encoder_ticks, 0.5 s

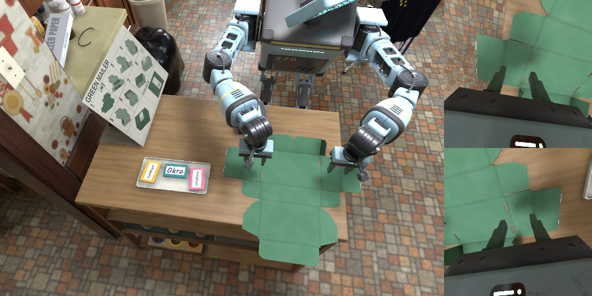R joints 132 16 -99 55 105 -91 36, 649 -139 948, -3 4 -100, 4 -100 -4, 48. L joints 131 21 -94 60 102 -93 42, 641 158 949, -3 -5 -100, 4 -100 5, 48. Torso joints 350. Base. Camera 1161 -164 1879, -51 -9 -86, -16 99 -2
3555,2230,921,2675,3244,1008,2462,48,3535,2282,976,2732,3205,989,2524,48,350,0,0,2048

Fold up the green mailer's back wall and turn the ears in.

3531,2274,896,2704,3136,1235,2450,48,3501,2331,968,2769,3061,1199,2511,48,349,0,0,2048
